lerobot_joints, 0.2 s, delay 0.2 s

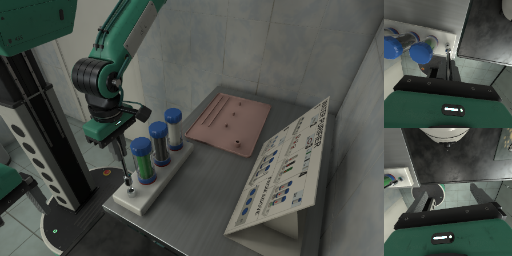R joints 32 73 -42 115 -106 88 -144, 465 -434 1065, 0 0 -100, 0 -100 0, 110. L joints 92 -11 -119 83 96 -61 86, 471 -174 1015, 0 0 -100, -11 -99 0, 9. Torso joints 833. Base. Camera 798 -483 1429, -30 72 -63, 93 38 -1
{"right_j1.pos": 31.9, "right_j2.pos": 73.5, "right_j3.pos": -41.8, "right_j4.pos": 115.3, "right_j5.pos": -106.5, "right_j6.pos": 88.2, "right_j7.pos": -144.5, "right_grip.pos": 100, "left_j1.pos": 92.4, "left_j2.pos": -10.9, "left_j3.pos": -118.5, "left_j4.pos": 83.4, "left_j5.pos": 96.1, "left_j6.pos": -61.3, "left_j7.pos": 85.9, "left_grip.pos": 9, "t1.pos": 833.0, "forward.pos": 0.0, "left.pos": 0.0, "turn_left.pos": 0.0}

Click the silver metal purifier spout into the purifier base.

{"right_j1.pos": 31.8, "right_j2.pos": 73.5, "right_j3.pos": -41.9, "right_j4.pos": 115.2, "right_j5.pos": -106.5, "right_j6.pos": 88.0, "right_j7.pos": -144.5, "right_grip.pos": 100, "left_j1.pos": 92.1, "left_j2.pos": -10.8, "left_j3.pos": -118.7, "left_j4.pos": 83.5, "left_j5.pos": 95.8, "left_j6.pos": -61.2, "left_j7.pos": 86.4, "left_grip.pos": 0, "t1.pos": 833.6, "forward.pos": 0.1, "left.pos": 0.0, "turn_left.pos": 0.0}
